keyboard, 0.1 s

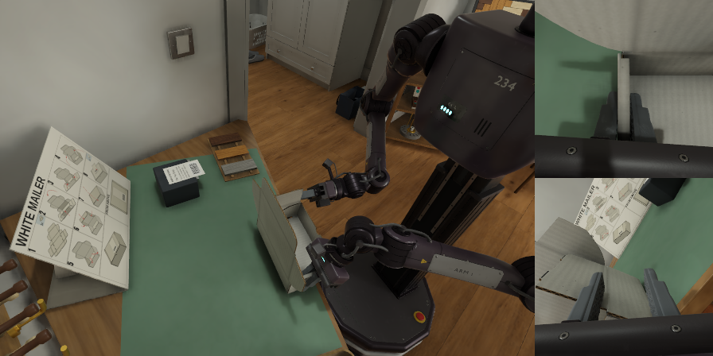R 115 674 603, -96 3 -27, -13 82 56, 42. L 134 722 355, -52 84 -17, -32 -1 95, 11. Base. Camera 1529, 4 70 71, 100 -6 0

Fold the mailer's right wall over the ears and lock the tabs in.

R> a2 f1 s8 i1 L> w1 x4
